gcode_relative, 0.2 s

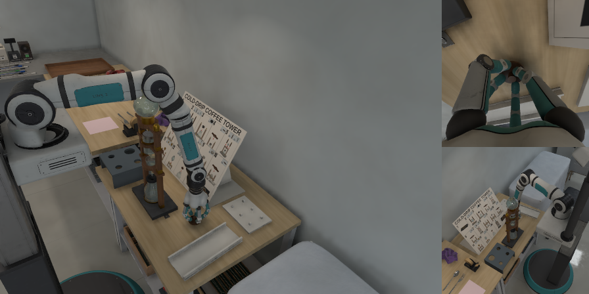R 539 -124 31, 1 0 -100, 32 -95 0, 38, tips 0 -26 146, 5 -2 149, 16 22 146, -16 22 146, -27 -9 147. Base. Camera 20 -925 1012, 52 66 -54, 81 -59 6

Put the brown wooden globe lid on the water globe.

G91 G1 X0.0 Y0.0 Z0.0 A0.0 B0.0 C0.0 S12.5
M100 (thumb) 0.0 10.2 -4.1
M100 (index) -10.2 3.6 -12.3
M100 (middle) -8.3 -11.4 -7.1
M100 (ring) 8.3 -11.4 -7.1
M100 (little) 13.5 4.1 -7.1
